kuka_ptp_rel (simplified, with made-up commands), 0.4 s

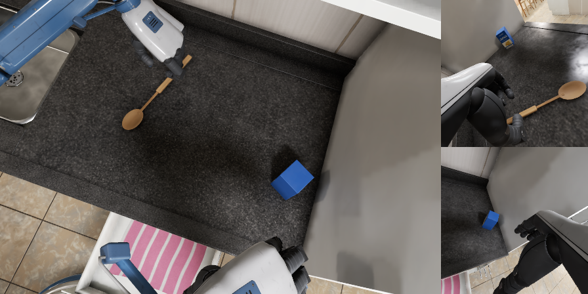R joints 93 17 -80 108 -122 99 -95, 684 91 301, 0 0 -100, 100 0 0, 136, tips 21 -15 175, 30 148 177, 6 149 178, -18 150 173, -40 147 146. L joints 39 51 -12 66 83 -91 -65, 748 615 75, -1 -1 -100, -53 85 0, 25, tips 23 -32 155, 24 -96 157, 9 -62 106, -14 -57 94, -30 -55 84. Torso joints 489. Camera 643 148 854, 19 25 -95, 90 -44 7

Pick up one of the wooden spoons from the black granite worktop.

R: PTP_REL {A1 0.02, A2 -0.02, A3 0.00, A4 0.04, A5 0.01, A6 0.05, A7 0.05}
L: PTP_REL {A1 2.12, A2 -1.22, A3 -1.39, A4 -3.45, A5 -0.41, A6 -1.16, A7 -4.03}
L: GRIP(21.7)
L: SET_thumb({thumb_x 0.4, thumb_y -2.6, thumb_z -0.9})
L: SET_index({index_x 0.4, index_y 0.1, index_z -1.2})
